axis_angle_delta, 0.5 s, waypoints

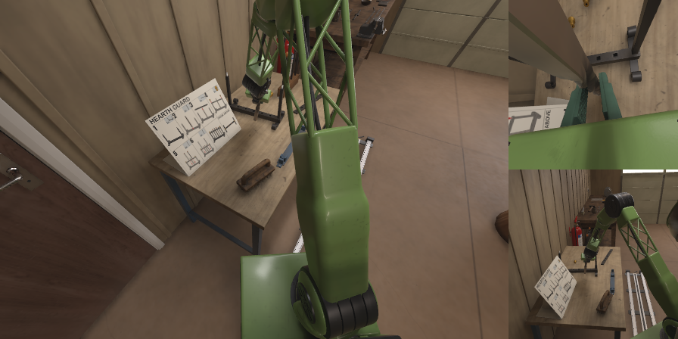R 924 109 917, 65 -11 -75, -34 -93 -15, 20. Base. Camera 15 190 1488, 62 -4 -78, -6 -100 0

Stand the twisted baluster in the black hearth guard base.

position: 0.0 0.1 0.0; gripper: 0.0
base: 11.0 -7.6 5.1
